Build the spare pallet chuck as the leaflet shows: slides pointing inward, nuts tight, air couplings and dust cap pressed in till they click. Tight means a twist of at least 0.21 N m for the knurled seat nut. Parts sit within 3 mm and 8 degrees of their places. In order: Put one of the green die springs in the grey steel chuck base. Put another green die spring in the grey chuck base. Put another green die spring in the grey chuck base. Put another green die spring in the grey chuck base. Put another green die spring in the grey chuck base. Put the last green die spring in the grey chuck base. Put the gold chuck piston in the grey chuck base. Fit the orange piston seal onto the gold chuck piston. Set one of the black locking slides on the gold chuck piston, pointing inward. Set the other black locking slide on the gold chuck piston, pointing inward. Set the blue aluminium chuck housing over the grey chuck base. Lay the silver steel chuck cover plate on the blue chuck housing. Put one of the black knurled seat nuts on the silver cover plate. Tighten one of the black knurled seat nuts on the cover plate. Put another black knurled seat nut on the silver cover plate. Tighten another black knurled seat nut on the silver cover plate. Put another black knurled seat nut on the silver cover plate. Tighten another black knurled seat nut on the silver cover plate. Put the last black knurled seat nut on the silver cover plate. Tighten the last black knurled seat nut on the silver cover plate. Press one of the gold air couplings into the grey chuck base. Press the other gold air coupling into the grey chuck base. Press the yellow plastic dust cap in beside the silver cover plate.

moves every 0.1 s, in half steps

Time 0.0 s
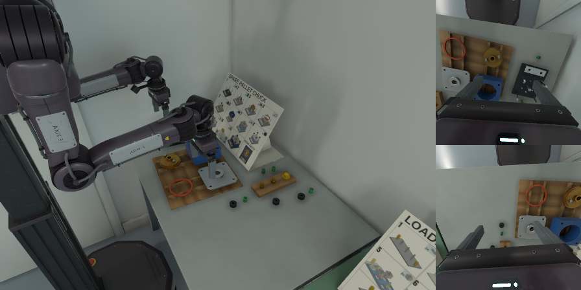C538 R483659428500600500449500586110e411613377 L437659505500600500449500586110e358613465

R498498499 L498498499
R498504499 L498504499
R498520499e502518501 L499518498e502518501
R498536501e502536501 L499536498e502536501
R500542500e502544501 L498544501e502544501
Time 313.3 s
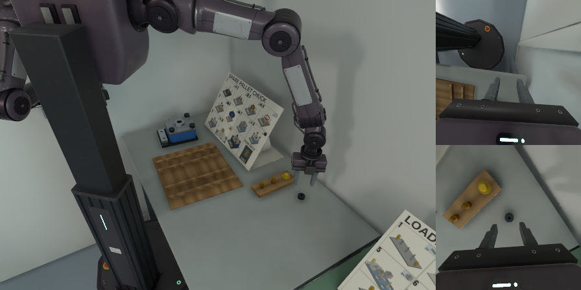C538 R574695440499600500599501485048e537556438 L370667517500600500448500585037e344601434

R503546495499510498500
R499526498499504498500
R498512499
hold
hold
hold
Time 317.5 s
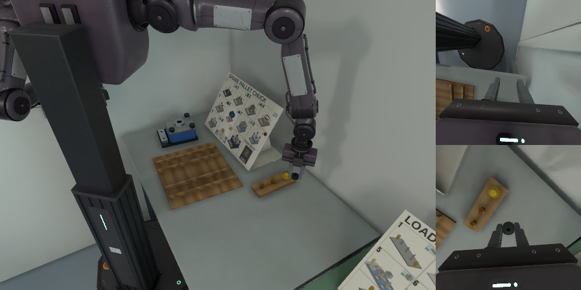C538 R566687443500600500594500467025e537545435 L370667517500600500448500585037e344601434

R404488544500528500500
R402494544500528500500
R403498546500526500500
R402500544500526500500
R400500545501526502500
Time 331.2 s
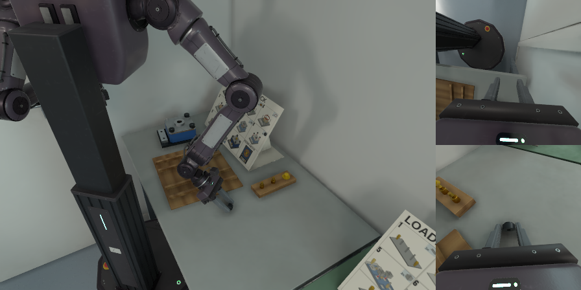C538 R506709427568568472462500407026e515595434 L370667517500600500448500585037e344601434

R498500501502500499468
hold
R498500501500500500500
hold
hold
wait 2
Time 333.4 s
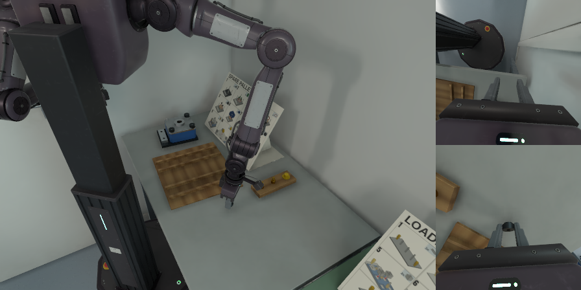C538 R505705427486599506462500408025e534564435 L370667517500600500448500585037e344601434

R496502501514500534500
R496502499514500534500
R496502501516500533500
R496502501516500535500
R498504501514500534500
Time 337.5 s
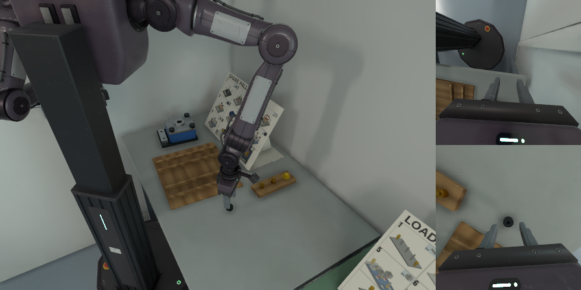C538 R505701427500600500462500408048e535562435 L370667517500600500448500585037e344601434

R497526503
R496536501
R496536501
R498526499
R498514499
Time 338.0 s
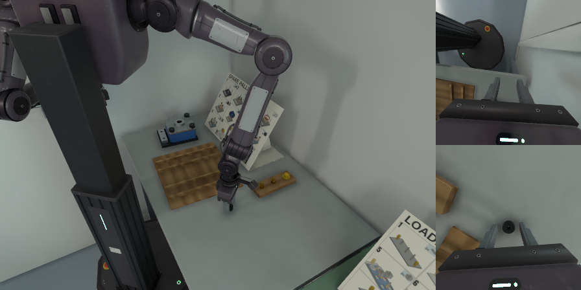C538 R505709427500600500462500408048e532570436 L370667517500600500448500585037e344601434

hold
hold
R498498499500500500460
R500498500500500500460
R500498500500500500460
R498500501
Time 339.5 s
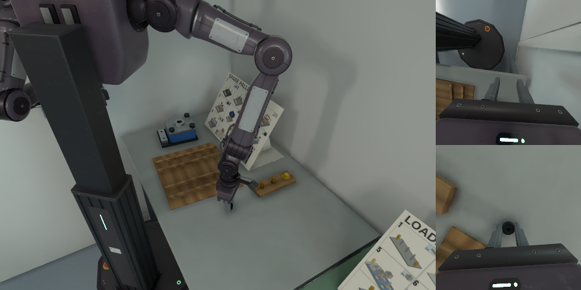C538 R505709427500600500462500408025e533569436 L370667517500600500448500585037e344601434

R498444501502498499500
R500426500502496499500
R508414506500494500500
R519412517500490500500
R539426537500486500500
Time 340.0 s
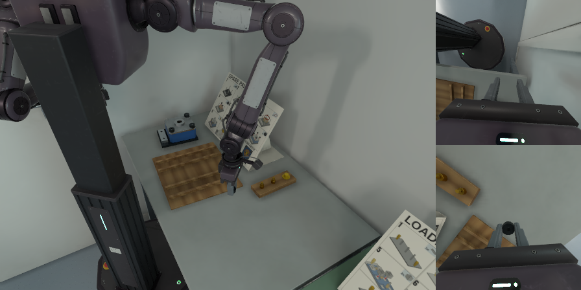C538 R507689429500600500467500406025e537549434 L370667517500600500448500585037e344601434

R560446552500486500500
R573468560500486500500
R579484567500486500500
R582494570500486500500
R579496573500486500500
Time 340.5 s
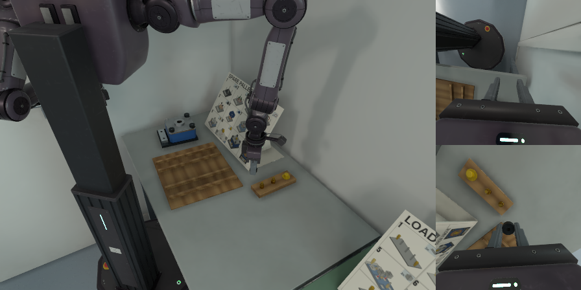C538 R530681448500600500482500402025e537537433 L370667517500600500448500585037e344601434

R563498582500486500500
R544498591499486498500
R514498600499486498500
R486498604500486500500
R464498602500486500500
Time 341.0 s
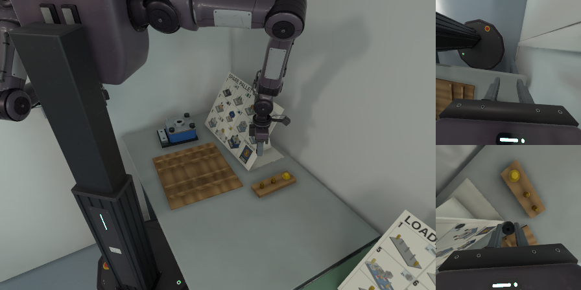C538 R535681475500600500495500400025e537545436 L370667517500600500448500585037e344601434

R455498598499486498500
R448498596499484498500
R445498592500482500500
R440498590500480500500e497550549
R436498589500478500500
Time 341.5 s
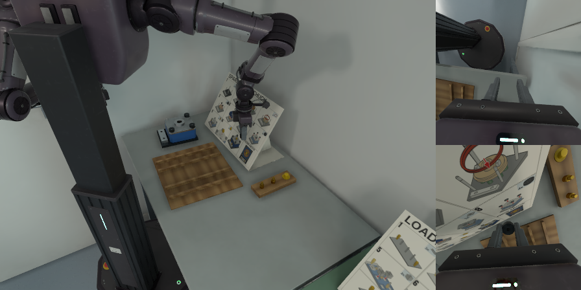C538 R521681499500600500510500401025e537560447 L370667517500600500448500585037e344601434

R433498585502474499500
R429500580500472500500
R427498581500468500500
R427498579500466500500
R425498573500464500500
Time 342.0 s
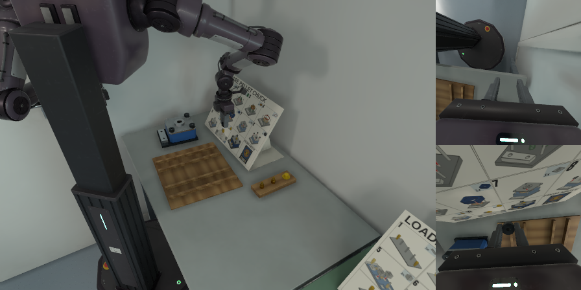C538 R500681524500600500542500409025e531574465 L370667517500600500448500585037e344601434

R425498567500464500500
R423498559502464499500
R417498552502464499500
R407498545500464500500
R401498540500466500500
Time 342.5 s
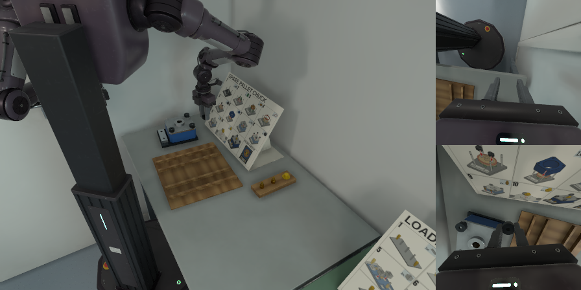C538 R476681539500600500571500429025e520583483 L370667517500600500448500585037e344601434

R398498537502468499500
R395498532499470498500
R394498530500472500500
R396498529500474500500
R398498529500476500500
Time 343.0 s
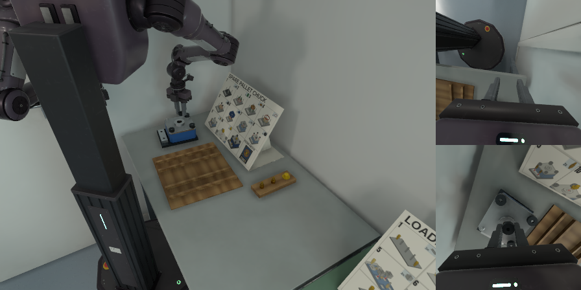C538 R447681548500600500587500451025e502588500 L370667517500600500448500585037e343601434

R404500527502480499500
R422508520502484499500
R444516516500490500500
R471520508501494502500
R490518501501496502500
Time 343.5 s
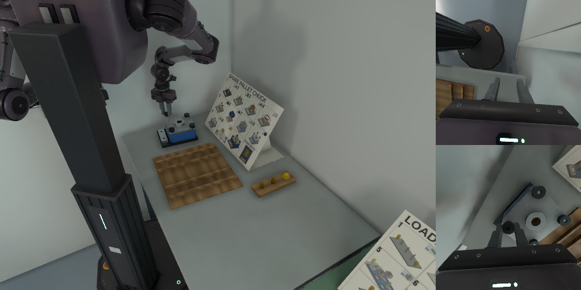C538 R432685553501600500592499461025e485589508 L370667517500600500448500585037e343601434

R499510498
hold
hold
hold
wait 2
R501498496
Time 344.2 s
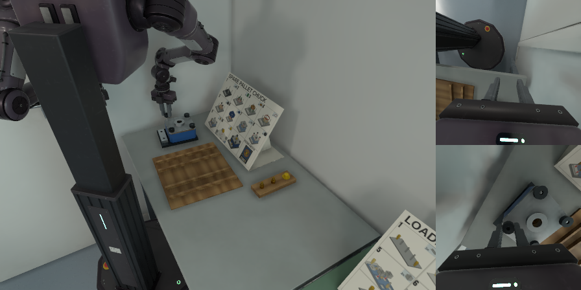C538 R431686553500600500592500462025e484590508 L370667517500600500448500585037e344601433

hold
hold
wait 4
R501506496
R501514496
R499518496
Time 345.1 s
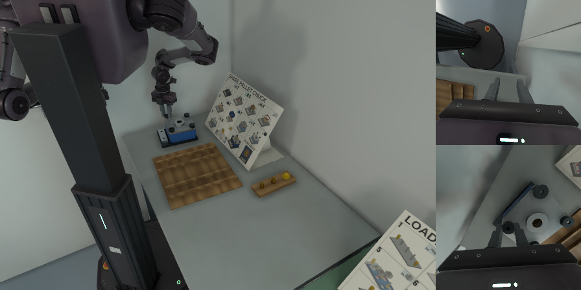C538 R432687552500600500592500462025e484590508 L370667517500600500448500585037e344601434

R499518498
R501516498
R501510498502500499500
hold
hold
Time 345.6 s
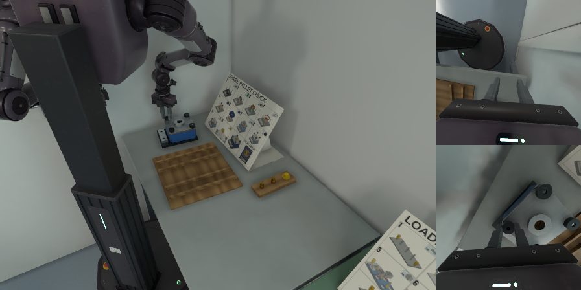C538 R431690552500600500592500462025e483591507 L370667517500600500448500585037e344601434

R501510498500500500512
hold
hold
hold
hold
hold
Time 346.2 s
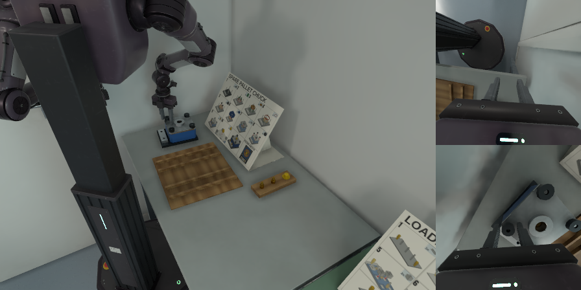C538 R431692553500600500592500462037e482592507 L370667517500600500448500585037e344601434

hold
hold
hold
hold
hold
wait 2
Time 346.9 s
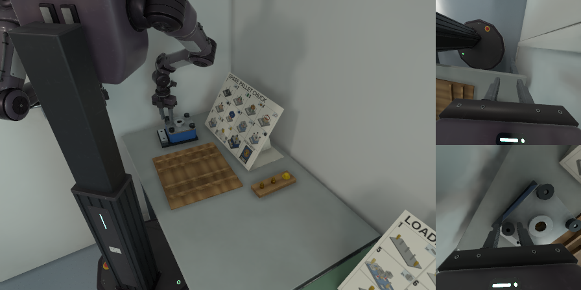C538 R431692552500600500592500462037e483591507 L370667517500600500448500585037e344601434

R501496498500500500463
hold
hold
hold
hold
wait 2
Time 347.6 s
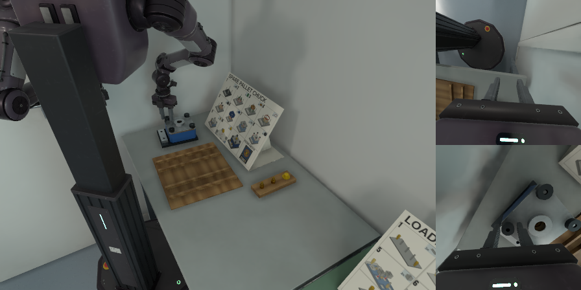C538 R432692552500600500592500462031e483591507 L370667517500600500448500585037e344601434

R499500498
hold
hold
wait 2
R501500498500516500500
R501500498500536500500
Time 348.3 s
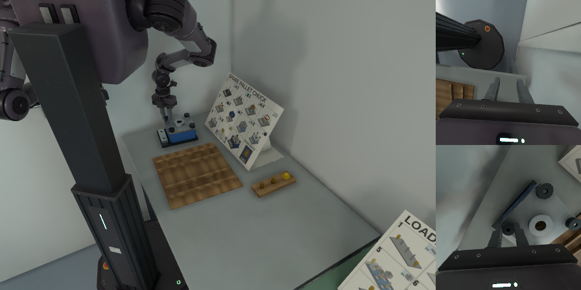C538 R431692552500600500590500457025e483592507 L370667517500600500448500585037e344601434

R501500498500566500500
R501500498500592500500
R501500498500602500500
R501500498502604499500
R501500498502606499500
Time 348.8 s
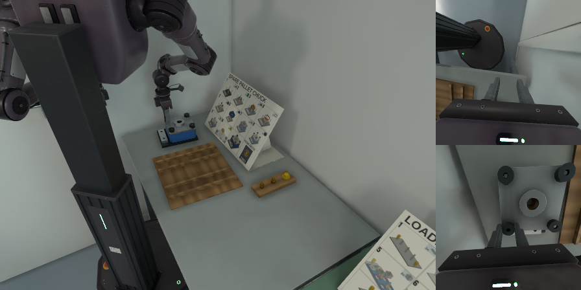C538 R431692552500600500539500408025e481598501 L370667517500600500448500585037e344601433

R501500498500606500500
R499500498502606499500
R499500498502606499500e489520474
R499500498502604501500
R499500498502604501500
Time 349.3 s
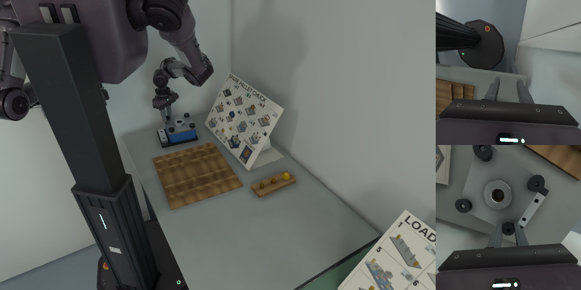C538 R431692552500600500434500425025e478605493 L370667517500600500448500585037e343601434

R499500498502606499500
R499500498502606499500
R499500498502606499500
R499500498502604499500
R499500498502604499500
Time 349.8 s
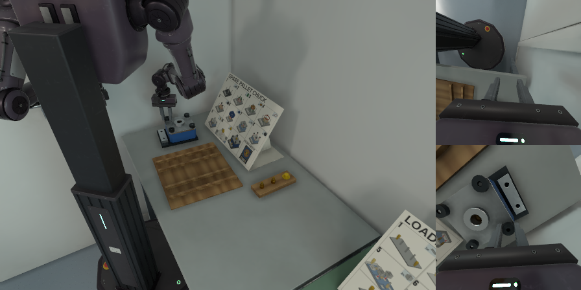C538 R431692552500600500401500517025e471611483 L370667517500600500448500585037e343601434

R499500498502606499500
R499500498502606499500
R499500498502604499500e482510472
R499498498502604499500
R499498498502606499500
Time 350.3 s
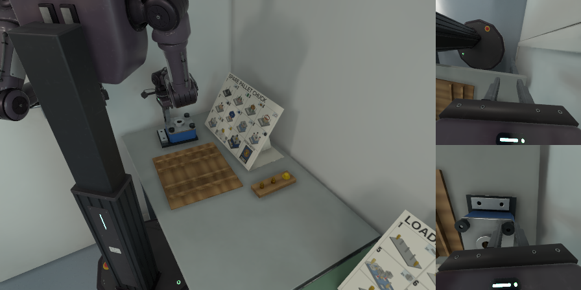C538 R431692552500600500453500588025e465615473 L370667517500600500448500585037e344601434

R499498498502606499500
R499498498502606499500
R499498498502606499500
R499498498502598499512
R501498498502560499500
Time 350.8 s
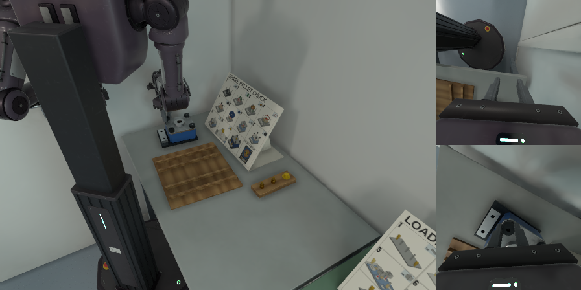C538 R431692553500600499558500581025e459616469 L370667517500600500448500585037e344601434

hold
R501498498502502499500
R499498498
hold
hold
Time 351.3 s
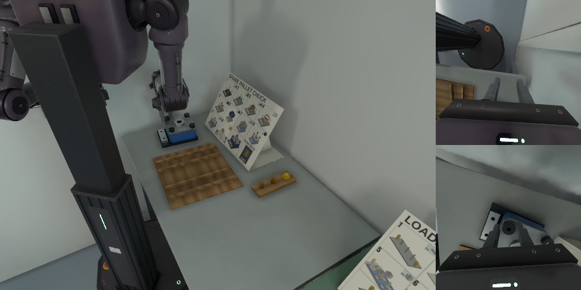C538 R431692552500600500565500576037e458616468 L370667517500600500448500585037e344601434

hold
hold
hold
hold
R501498498500456500500e516500506
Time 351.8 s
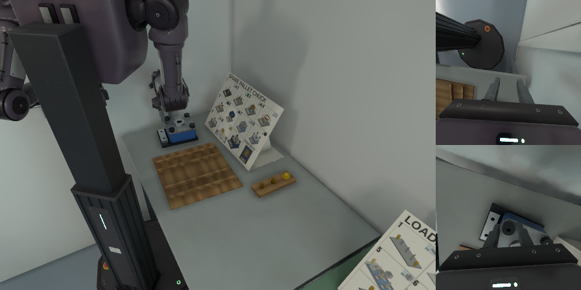C538 R431692552500600500561500579037e458616468 L370667517500600500448500585037e344601434

R501500498500412500500
R504500499500398500500
R502498499498398501500
R501498498498398501500
R499498498500400500500e522494525
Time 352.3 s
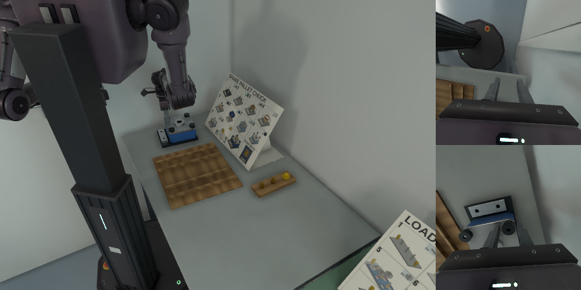C538 R431692552501600500469500595037e464616472 L370667517500600500448500585037e344601434

R499498498500400500500
R502500499498400501500
R499500498498400501500
R501498498498400501500e525484539
R501498498498400501500
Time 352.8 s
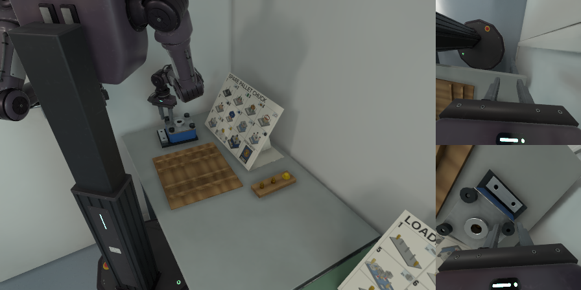C538 R431692552501600500404501527037e471613480 L370667517500600500448500585037e344601434

R502498499498400501500
R501498498500400500500
R499498498500400500500
R501500498498400501500
R502498499498400501500
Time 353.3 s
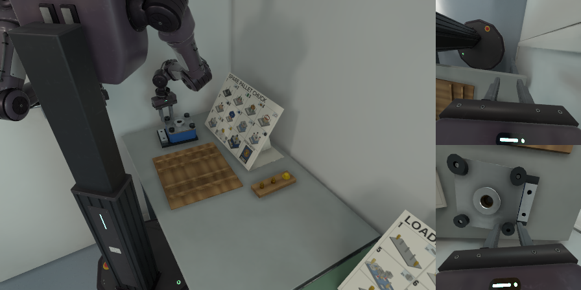C538 R431692552500600500418501443037e477607491 L370667517500600500448500585037e344601434

R500498500500398500500
R499498498500398500500
R501498498500400500500
R499498498500400500500
R499498498500400500500
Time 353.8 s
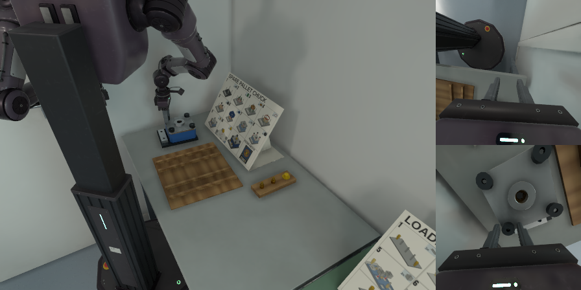C538 R431692552500600501512501401037e481600499 L370667517500600500448500585037e344601434

R499498498500398500500
R502498499499400498500
R502498499499400498500
R499498498498398501500
R499498498498398501500
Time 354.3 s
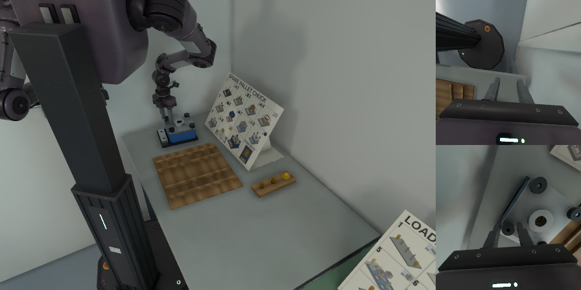C538 R431692552501600500584500446037e482592507 L370667517500600500448500585037e344601434

R499498498500398500500
R499498498500400500500
R499498498500400500500
R499498498500398500500
R501498498500398500500
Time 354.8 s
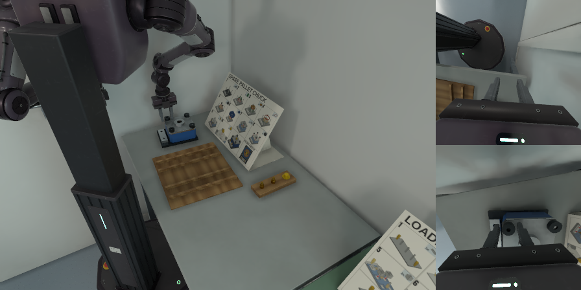C538 R431692552501600501587499549037e482585513 L370667517500600500448500585037e344601434

R501498498500400500500
R499498498498400501500
R499498498498398501500
R502498499500398500500
R501498498500406500500
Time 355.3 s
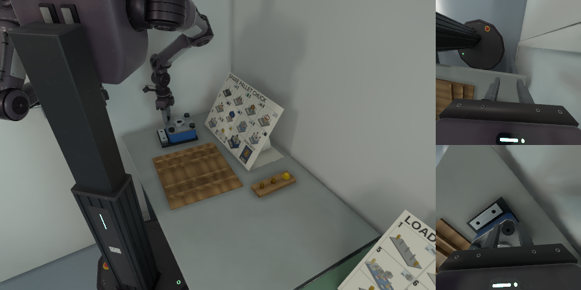C538 R431692552500600500517500598037e479577518 L370667517500600500448500585037e344601433

R501498498500442500500
hold
hold
R501498498500500500463
hold
hold
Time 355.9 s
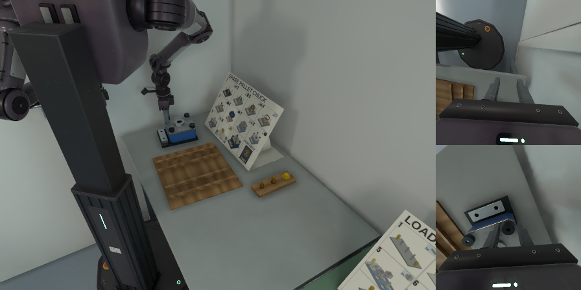C538 R431692552500600500491500600037e478574520 L370667517500600500448500585037e344601433

hold
hold
hold
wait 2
R499500498500546500500
R499500498500590500500
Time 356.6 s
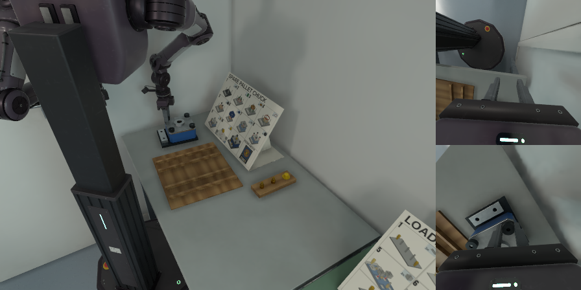C538 R431692552500600500515500599025e479576519 L370667517500600500448500585037e344601433

R499500498502602499500
R499500498502604499500
R499500498502604499500
R499500498502604501500
R500500500502604501500
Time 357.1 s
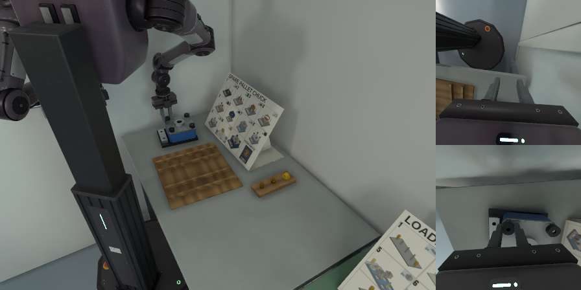C538 R431692552500600500587500550025e482584513 L370667517500600500448500585037e344601433

R500500500502604499500
R500500500502604499500
R502498499502604499500
R502498499502604499500
R502498499502604499500
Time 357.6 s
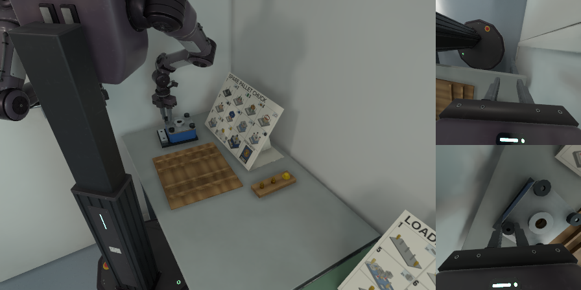C538 R431692552500600500584500445025e482592507 L370667517500600500448500585037e344601433

R502498499502602499500
R502498499502602499500
R501498498502604499500
R501498498502604499500
R501498498502602499500
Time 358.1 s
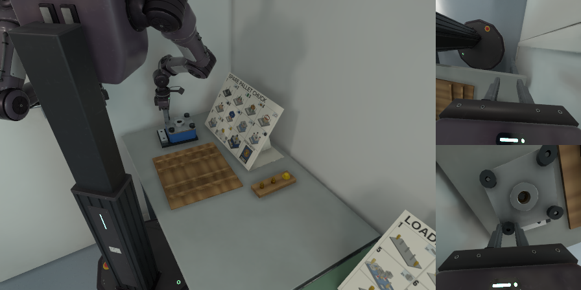C538 R431692552500600500499500400025e481599500 L370667517500600500448500585037e344601433

R501498498502602499500
R501498498502604499500
R501498498502604499500
R501498498502602499500e484520473
R501498498502602499500
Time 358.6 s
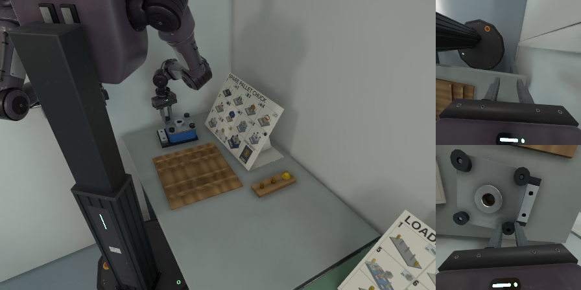C538 R431692553500600500416500446025e477606492 L370667517500600500448500585037e344601433

R501498498502604499500
R501498498502604499500
R501498498502602499500
R499498498502602499500
R499498498502602499500
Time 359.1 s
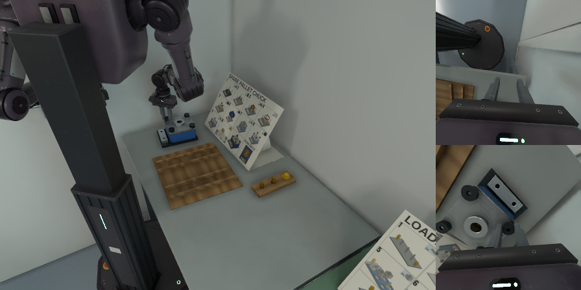C538 R431692553500600500409500542025e471612481 L370667517500600500448500585037e343601434

R499498498502604499500
R499498498500604500500e480510472
R499498498500602500500
R499498498502602499500
R499498498502596499512
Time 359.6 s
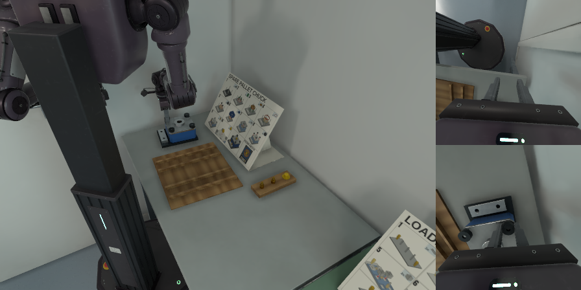C538 R431692553500600500486500599025e464615472 L370667517500600500448500585037e344601434

R499498498500558500500
R499498498500518500500
R499498498502502499500
hold
hold
hold
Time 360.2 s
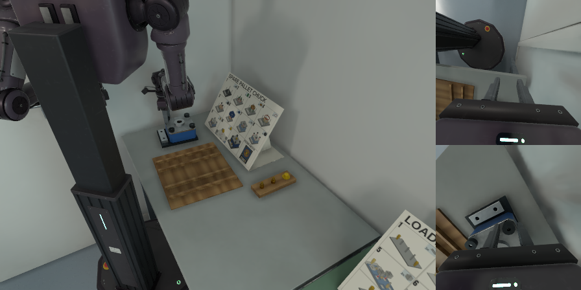C538 R432692552501600500503500600037e463616471 L370667517500600500448500585037e344601434

hold
R499498498
R499498498500496500500
R499498498500484500500
R499498498500466500500
R499498498500436500500
